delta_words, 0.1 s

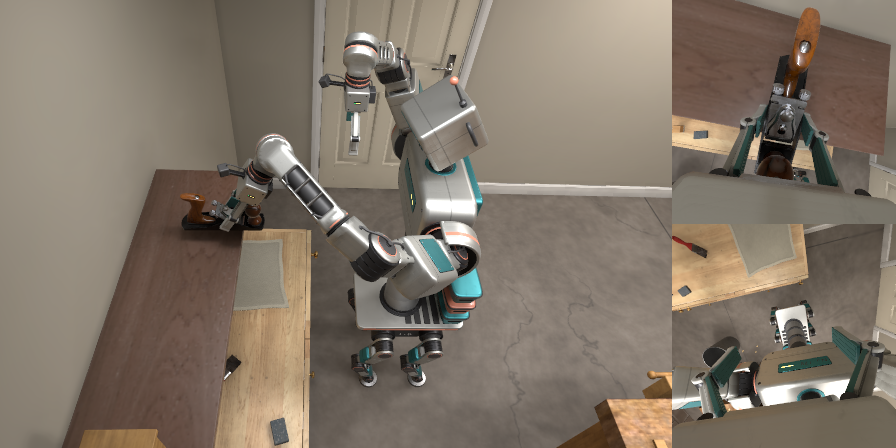R 95 824 1032, 0 100 0, -3 0 100, 144. L -236 927 801, -51 86 -2, -4 0 100, 56. Camera 1474, 5 76 65, 100 -6 0

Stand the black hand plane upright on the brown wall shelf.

R right 1 away 1 tipaway 0 L left 56 down 8 away 4 tipleft 2 close 10
